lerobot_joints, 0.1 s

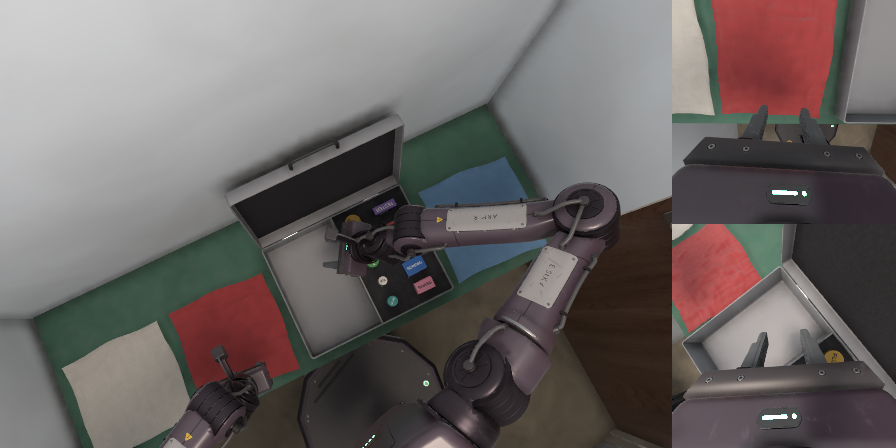R joints 42 89 -77 126 -29 -15 79, 403 -264 939, 42 31 -85, 55 -84 -4, 46. L joints 87 29 -111 117 -65 -22 147, 376 53 934, 16 -9 -98, -48 -88 0, 46. Torso joints 828. Base. Camera 302 -159 2110, 11 -14 -98, -77 -64 0
{"right_j1.pos": 42.4, "right_j2.pos": 88.6, "right_j3.pos": -76.8, "right_j4.pos": 125.8, "right_j5.pos": -28.7, "right_j6.pos": -14.8, "right_j7.pos": 79.3, "right_grip.pos": 42, "left_j1.pos": 86.9, "left_j2.pos": 28.7, "left_j3.pos": -110.8, "left_j4.pos": 117.5, "left_j5.pos": -64.9, "left_j6.pos": -21.8, "left_j7.pos": 146.8, "left_grip.pos": 41, "t1.pos": 827.6, "forward.pos": 0.0, "left.pos": 0.0, "turn_left.pos": 0.0}

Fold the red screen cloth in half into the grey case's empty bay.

{"right_j1.pos": 45.1, "right_j2.pos": 80.7, "right_j3.pos": -74.0, "right_j4.pos": 126.7, "right_j5.pos": -39.3, "right_j6.pos": -24.9, "right_j7.pos": 93.6, "right_grip.pos": 42, "left_j1.pos": 86.6, "left_j2.pos": 28.8, "left_j3.pos": -111.0, "left_j4.pos": 117.2, "left_j5.pos": -64.9, "left_j6.pos": -21.9, "left_j7.pos": 146.9, "left_grip.pos": 44, "t1.pos": 827.5, "forward.pos": -0.1, "left.pos": 0.0, "turn_left.pos": 0.0}
